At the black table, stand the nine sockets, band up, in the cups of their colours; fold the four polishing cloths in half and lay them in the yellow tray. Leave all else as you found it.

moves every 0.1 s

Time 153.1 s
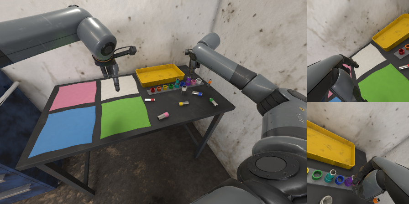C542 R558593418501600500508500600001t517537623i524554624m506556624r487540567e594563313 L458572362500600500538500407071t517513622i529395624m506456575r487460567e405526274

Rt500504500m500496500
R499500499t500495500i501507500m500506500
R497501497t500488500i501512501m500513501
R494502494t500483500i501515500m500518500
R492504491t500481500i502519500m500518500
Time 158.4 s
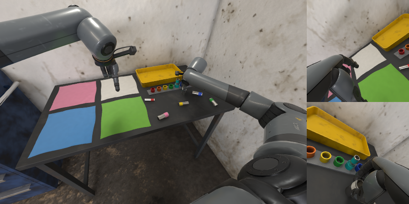C542 R548615407500600500509500600018t516529623i525562625m506565624r487542557e597572307 L458572362500600500538500407071t517513622i529395624m506456575r487460567e405526274

R500495499
R500495500
hold
hold
hold
R500495499
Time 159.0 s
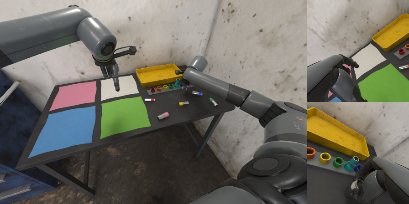C542 R548614407500600500509500600018t516529623i525562625m506565624r487542557e598572307 L458572362500600500538500407071t517513622i529395624m506456575r487460567e405526274

R500491499
R500486500
R501483500e501490502
R505481503
R510482506
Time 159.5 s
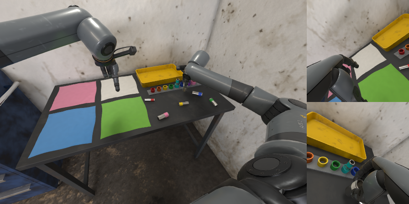C542 R549607408500600500509500600018t516529623i525562625m506565624r487542557e598568308 L458573362500600500538500407071t517513622i529395624m506456575r487460567e405526274

R516489509500501500500
R519495511
R520499511t505530488r500501499
R520499511500501500500
R521499512
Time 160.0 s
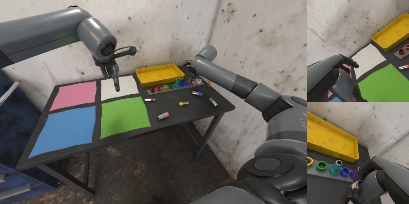C542 R559604414501600500511500599017t517530623i525560624m506565624r486543556e598567308 L458573362500600500538500407071t517513622i529395624m506456575r487460567e405526274

R520499512500501500500
R520499512
R520499511
R520499511500501500500
R520499511
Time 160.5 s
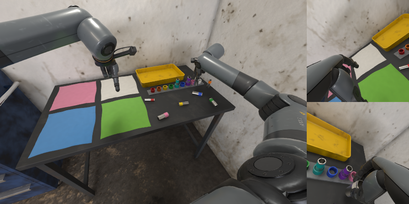C542 R570604420500600499512501599016t518530623i525560624m506565624r486543556e596567310 L458573362500600500538500407071t517513622i529395624m506456575r487460567e405526274

R519500513501501500500
R519501514
R516500516
R514500518500501500500
R509501520t503529489i499489496m500483492
